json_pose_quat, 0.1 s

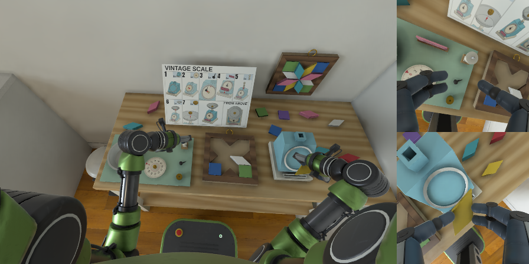R 376 -389 950, 29 -19 -94, -59 -81 -1, 27, tips 0 -22 129, 12 22 131, -12 22 131. L 442 123 941, 37 -10 -92, 25 -95 20, 48, tips 0 33 130, 12 -32 131, -12 -32 131. Base. Camera 99 5 1621, 51 4 -86, 7 -100 0
{"right": {"position": [0.376, -0.389, 0.950], "rotation": [0.048, 0.936, -0.306, 0.168], "gripper": 0.027, "thumb": [0.000, -0.022, 0.129], "index": [0.012, 0.022, 0.131], "middle": [-0.012, 0.022, 0.131]}, "left": {"position": [0.442, 0.123, 0.941], "rotation": [0.078, 0.971, 0.141, 0.179], "gripper": 0.048, "thumb": [0.000, 0.033, 0.130], "index": [0.012, -0.032, 0.131], "middle": [-0.012, -0.032, 0.131]}, "base": [0.000, 0.000, 0.000]}

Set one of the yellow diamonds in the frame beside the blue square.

{"right": {"position": [0.386, -0.316, 0.958], "rotation": [0.029, 0.964, -0.224, 0.137], "gripper": 0.012, "thumb": [0.000, -0.012, 0.125], "index": [0.012, 0.014, 0.128], "middle": [-0.012, 0.014, 0.128]}}
